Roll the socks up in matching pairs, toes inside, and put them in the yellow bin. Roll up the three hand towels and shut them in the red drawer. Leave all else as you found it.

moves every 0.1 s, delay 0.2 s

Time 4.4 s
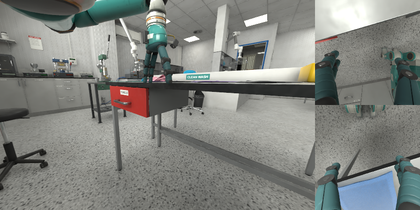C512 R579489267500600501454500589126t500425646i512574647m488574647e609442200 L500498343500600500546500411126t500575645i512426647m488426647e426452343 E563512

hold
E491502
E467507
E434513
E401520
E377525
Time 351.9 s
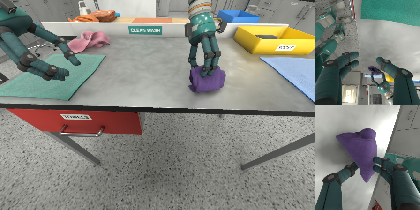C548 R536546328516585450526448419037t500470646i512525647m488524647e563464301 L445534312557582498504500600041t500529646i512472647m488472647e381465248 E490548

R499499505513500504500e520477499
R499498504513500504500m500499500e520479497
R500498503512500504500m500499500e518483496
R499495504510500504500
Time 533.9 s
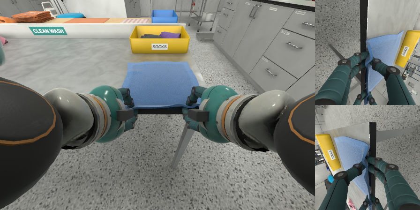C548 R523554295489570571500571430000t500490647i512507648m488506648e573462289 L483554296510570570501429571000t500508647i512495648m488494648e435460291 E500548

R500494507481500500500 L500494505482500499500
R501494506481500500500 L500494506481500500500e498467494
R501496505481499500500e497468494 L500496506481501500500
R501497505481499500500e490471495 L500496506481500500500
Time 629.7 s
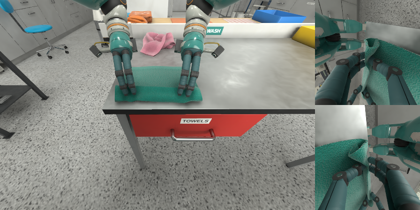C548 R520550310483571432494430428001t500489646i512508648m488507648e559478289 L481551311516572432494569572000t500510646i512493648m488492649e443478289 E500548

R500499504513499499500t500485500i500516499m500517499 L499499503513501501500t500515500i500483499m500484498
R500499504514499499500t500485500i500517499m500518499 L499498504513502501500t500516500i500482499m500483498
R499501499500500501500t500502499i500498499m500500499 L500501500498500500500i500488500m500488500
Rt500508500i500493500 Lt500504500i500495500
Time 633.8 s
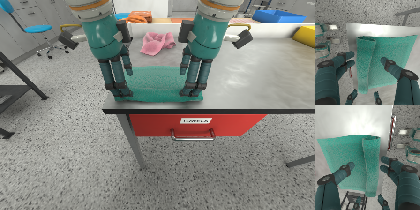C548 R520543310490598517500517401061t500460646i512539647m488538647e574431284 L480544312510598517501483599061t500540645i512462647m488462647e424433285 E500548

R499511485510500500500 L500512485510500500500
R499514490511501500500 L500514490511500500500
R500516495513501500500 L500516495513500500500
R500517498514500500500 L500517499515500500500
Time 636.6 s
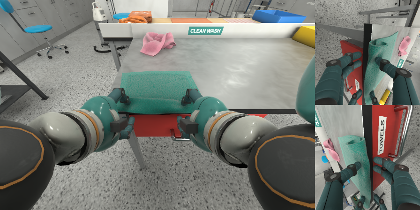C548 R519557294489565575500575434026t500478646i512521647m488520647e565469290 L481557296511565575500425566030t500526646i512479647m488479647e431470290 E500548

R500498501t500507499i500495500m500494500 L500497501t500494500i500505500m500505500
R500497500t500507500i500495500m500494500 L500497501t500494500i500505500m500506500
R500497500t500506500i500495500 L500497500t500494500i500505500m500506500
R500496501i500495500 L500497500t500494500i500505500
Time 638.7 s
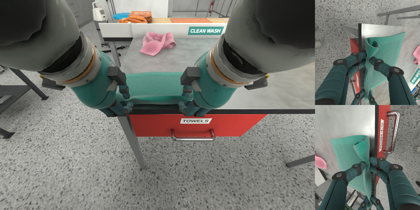C548 R520549298491589545500545411005t500489646i512511647m488511647e574445288 L481549299511589544500456590004t500512646i512491646m488491647e423447288 E500548

R501496506482500500500e496480495 L499497506481500500500e511475496
R501497506482500500500e500491497 L500497507482499500500e505488497
R501498506481501500500t500504498i500497499m500494498e504500499 L500497508482499500500e495503499
R500498506481501500500e507510501 L500498507482499500500
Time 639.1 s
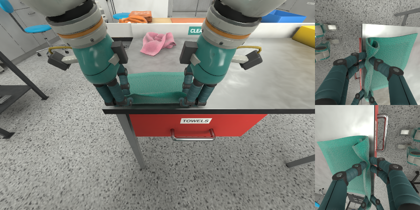C548 R520547300490598519500519402005t500489646i512512647m488512648e574434285 L480548302510598518500481598004t500512645i512491646m488491647e425435286 E500548

R500498506481501500500t500503499i500498499m500495498e510519503 L500499506482499499500t500493497
R501499505481501500500e510524504 L500498506482499499500t500494497
R501500505481501501500e506527505 L500499507481499500500i500505499m500506498
R500499506482501501500i500497499 L500499507482499500500
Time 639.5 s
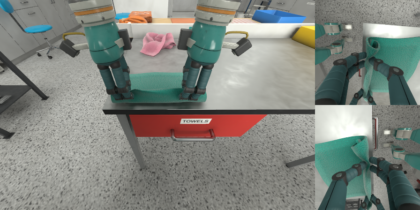C548 R520546303490599493497492400006t500489646i512512647m488511648e577438286 L481547304511599493498507600003t500511645i512491646m488491647e422440286 E500548

R500500507482501501500 L500500507482499499500t500493497i500505498m500507497
R500501507482502501500 L499501508482499499500
R501503508482502501500i500498499 L500503509483498499500t500494498
R501504509482502501500 L500504510483498499500
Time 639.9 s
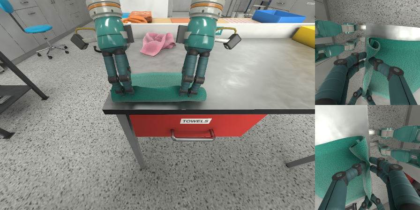C548 R520546305488593466496465406006t500489646i512512647m488512648e577450288 L481546307512593466496535594003t500511645i512491647m488490647e422451288 E500548

R500505509483502501500t500503499 L500505511483498499500t500494498
R500505510484502501500 L500505512484498499500
R501505510487502501500 L499505511487498499500
R501504507491501500500 L499505507491499500500
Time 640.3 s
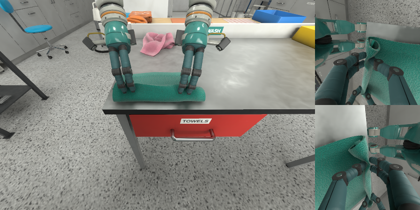C548 R519547309485581443494442419006t500489646i512512647m488512648e570465289 L481548311515581443495558581003t500511645i512491646m488491647e431465290 E500548

R501502503496501500500t500504499 L499502503496499500500
L499501501
hold
Rt500503499
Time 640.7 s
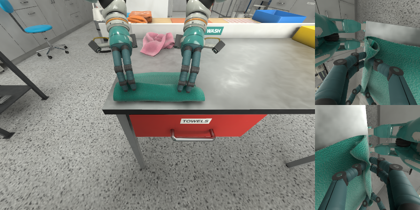C548 R520548311484574435493433426006t500489646i512512647m488512648e560475289 L481549313517574435494567574003t500511645i512491646m488491647e441476289 E500548

R500501501m500495498 Lt500495498m500506497
R501500503505499499500t500498500i500502500m500500499 L499500503505501501500t500500499i500500499m500501498
R502499505510498499500t500490500i500509500m500508499 L499499505510501501500t500509500i500490500m500491499
R502498505513499499500t500485500i500513500m500513499 L499497504512501501500t500515501i500484500m500485500
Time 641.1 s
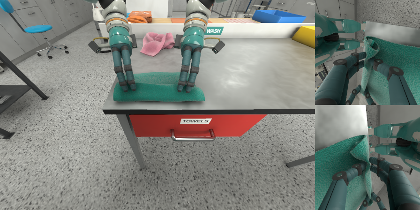C548 R519549312484574435493433426006t500489646i512512647m488512648e560475289 L481549313516574435494567574003t500511645i512491646m488490647e441476289 E500548

R500499504513499499500t500486499i500512500m500513499 L499498504513501501500t500516501i500484500m500484500
R499498505513499499500 L500499504513501501500t500510500i500490500m500490500
R499499505513499499500t500497500m500504500 L501499504513501500500t500504500
R500499505512498500500 L501499504512502500500
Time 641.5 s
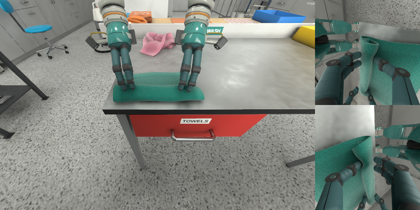C548 R520548314487586450494449414032t500475646i512524647m488524647e568467290 L480549316514586450494551586032t500525645i512476646m488476647e433468290 E500548

R500500505512498500500 L500499505512502501500
R500500505513499499500 L500500504513501501500
R500501505513499499500 L500501504513501500500
R499501505513499499500 L500502504512501500500
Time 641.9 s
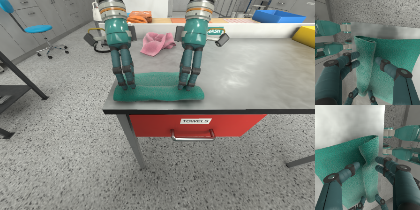C548 R520549316488594467496466406036t500473646i512526647m488526647e573460289 L480549318512594467496534594036t500527645i512474646m488474646e428461290 E500548

R500502504512499499500e504485499 L500502504512501501500e496485499
R500501503512498500500e503484499 L500502503512501501500e497483499
R500502502511498500500 L501501502511502500500
R499501502507499500500 L501501502507502500500
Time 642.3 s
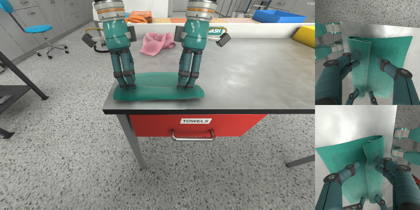C548 R520549318490598483497483402036t500473646i512526647m488526647e576454289 L480549320511598483498518598036t500527645i512474646m488474646e424455289 E500548

R499500503503499500500 L500500503503501500500
R500499502502499500500 L500499502502501500500
R500497500502499500500 L500496500502500500500
R500493499504500500500 L500493499503500500500
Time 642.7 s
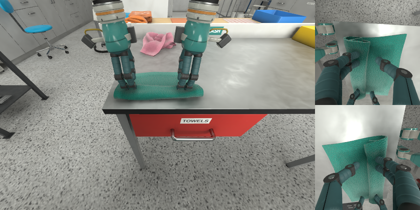C548 R520549320490599494499494400036t500473646i512526647m488526647e577450288 L481550321510599493500507600036t500527645i512474646m488474646e423451289 E500548

R500491499505500500500 L500491498505500500500
R500489499505500500500 L500490498506500500500
R501491498505500500500 L499491498505500500500
R500493499504500500500 L500493499504500500500
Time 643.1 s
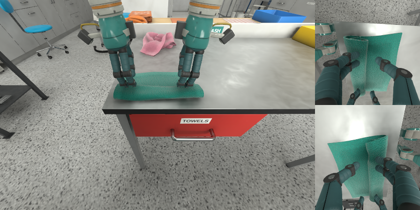C548 R520546320490599500500500400036t500473646i512526647m488526647e577447288 L481546321511599500500500600036t500527645i512474646m488474646e422448288 E500548

R500495499503500500500 L500495499503500500500
L500497500
hold
R500500500 L500500500
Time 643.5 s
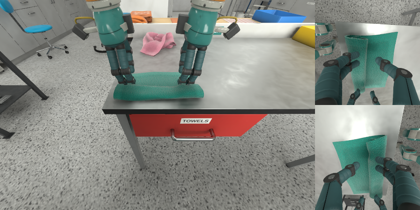C548 R520543319490599506500506400036t500473646i512526647m488526647e578442286 L480544321511599505500495600036t500527645i512474646m488474646e421443287 E500548

hold
Rt500496500i500503500m500503500 L500500499t500505500i500496500m500495500
R500498496502500500500t500488500i500512500m500512500e498492498 L500498495502500500500t500513500i500487500m500487500
R501496490504500500500t500481500i500519500m500519500 L501496490504500500500t500518500i500482500m500482500
R501495485507500500500 L501495485507500500500m500485500e503481496
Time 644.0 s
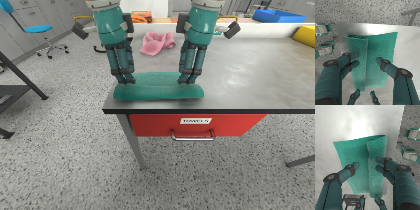C548 R520543319490599506500506400039t500471646i512527647m488527647e579442286 L481543320511599506500494600040t500529645i512472646m488472646e421443287 E500548

R502497481508500500500 L501497480508500500500
R501497481509500500500 L501497479509500500500
R500499482509500500500 L501499480509500500500
R500504482508500500500 L501504480507500500500
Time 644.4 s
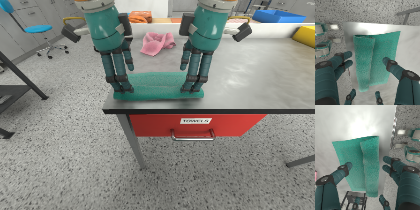C548 R520541312490598516500516401073t500455646i512544647m488544647e578435285 L481542313511598516500484599072t500545645i512456646m488456647e421436285 E500548

R500508482507500500500 L500508480506499500500
R500512485506501500500 L500512483505499500500
R500516489506501500500 L500516487506500501500
R500519493510500500500 L500518493510500501500
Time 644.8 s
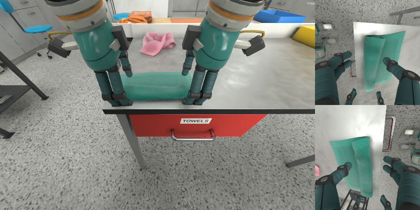C548 R520544304490596527500527404074t500454646i512545647m488545647e577433284 L481544305511596527500473596073t500546645i512456646m488455646e422434285 E500548

R500519497515500500500 L500519497514500500500
R499519500515500500500 L500520499515500500500
R499518500513500500500 L500519500513500500500
R500516500509500500500 L500516500509500500500
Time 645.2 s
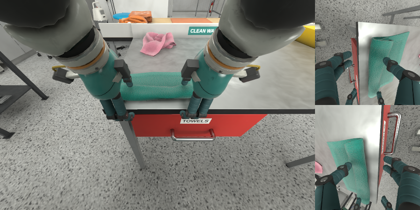C548 R521552302490590543500543410074t500454646i512545647m488545647e577444287 L481552302510590542500458591073t500546645i512456646m488455646e423445287 E500548

R500511500505500500500 L500512501505500500500
R500506500503500500500
L500502500501500500500
hold
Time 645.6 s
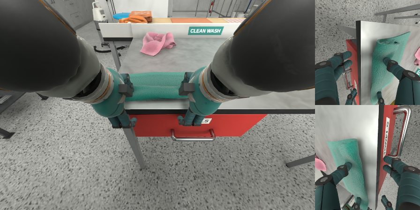C548 R520557302490584553500553415074t500454646i512545647m488545647e576455289 L481558303510585552500447585073t500546645i512456646m488455646e424456289 E500548

hold
R500501495502500500500t500504500i500496500m500496500 L499501496503500500500t500495500i500504500m500504500
R500501490505500500500t500511500i500488500m500488500 L499502491505500500500t500488500i500512500m500512500
R500501488507500500500t500511500 L500502489506500500500t500488500i500512500m500512500
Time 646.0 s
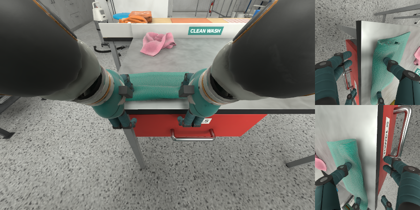C548 R520558302490584554500554416074t500454646i512545647m488545647e576456289 L481558303510584554500446584074t500546645i512456646m488455646e424457289 E500548

R500500490507500500500t500511500i500488500m500488500 L500501490506500500500t500488500i500512500m500512500
R500501490506500500500t500512500i500488500m500488500 L500501491506500500500t500488500i500512500m500512500
R500501491506500500500t500512500i500487500m500488500 L500501492506500500500t500488500i500512500m500512500
R500500491505500500500t500513500i500487500m500487500 L500501492505500500500t500498500i500512500m500512500
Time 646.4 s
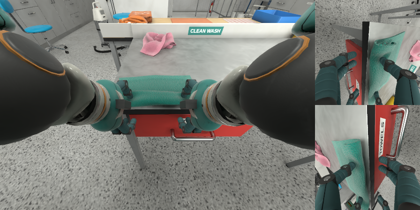C548 R520558297490578561500562421052t500464646i512533647m488533647e574461289 L481558299511578561500439579051t500537646i512468647m488468647e426462289 E500548

R500500492505500500500t500514499i500487499m500487499 L499501493505500500500t500503499i500512500m500512500
R500500494505500500500t500500499i500487500m500487500 L499501494504500500500t500503499i500512500m500512500
R500501495504500500500t500506498i500497499m500497499 L500500496504500500500t500494499i500500499m500500499
R500500497503500500500t500503499i500498500m500498500 L500499498504500500500t500489499i500499499m500499499
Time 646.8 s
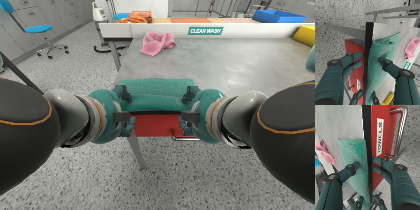C548 R520557295490573567500567426029t500473647i512520647m488520647e571466289 L481558296511574567500433574037t500534646i512480647m488480647e428467290 E500548

R500499499504500500500t500504499i500499499m500499499 L500499499504500500500t500493500i500504500m500504500
R500499500504500500500t500505499i500495499m500496499 L500499500504500501500t500489501i500503501m500504501
R500500501503500500500t500508497i500493498m500493498 L500499501504500501500t500489501i500504501
R500499501503500500500e494501500 L500499502503500500500t500488500i500503500m500503500
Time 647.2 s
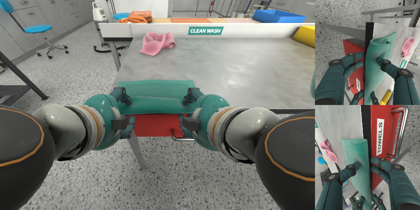C548 R520557293490569572500572431022t500475646i512514646m488514646e570469289 L481557295511569572500428569027t500529645i512485646m488485646e429470290 E500548

R500499501503500500500t500507498 L500499502503500500500t500489499i500501500m500501500
R500498502503500500500i500497499 L500499501503500500500t500494498i500505499m500505499
L500500501t500492497i500508498m500508498
R500498501501500500500m500497499 L500499501501500500500t500491496i500509497m500509497
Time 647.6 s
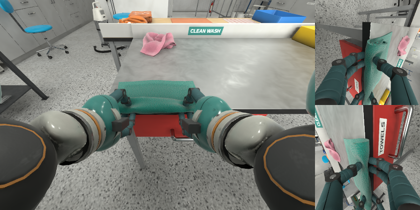C548 R520556294490565575500576434012t500480644i512509645m488509645e568470289 L481556296511565575500424565015t500520647i512488647m488488647e431471289 E500548

R500497501t500504499m500497500 L500498501m500507498
R500497501 L500498501
R500497502t500505499i500497500 L500497501i500504499
R500497502 L500497501
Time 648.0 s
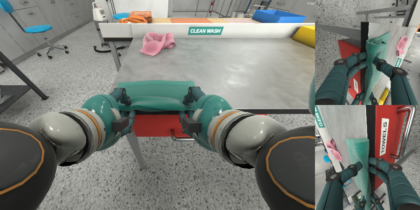C548 R520555294490564576500576436011t500480644i512508645m488508645e567470289 L481556296511564576500423564008t500518646i512493645m488493645e431471289 E500548

R500497501m500497499 L500497502
Rt500506498i500496499 L500498501
R500499500
hold
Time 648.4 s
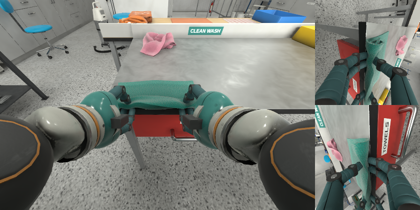C548 R520554295490564576500576436010t500481645i512508645m488508645e568469289 L481554297511564576500423564007t500518645i512493646m488493646e430470290 E500548

Rm500496499 L500499500e503497501
hold
R500499500 L500500500
hold
R500500500
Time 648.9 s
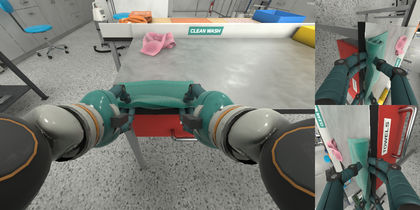C548 R520554295490564576500576436009t500481645i512507645m488507645e568469290 L481554297511564576500423564007t500518645i512493646m488493646e431469290 E500548

hold
hold
R500498501497500500500 L500497501496500500500
R500495503492500500500 L500494502492500500500
R500491504487500499500 L500491503487500500500
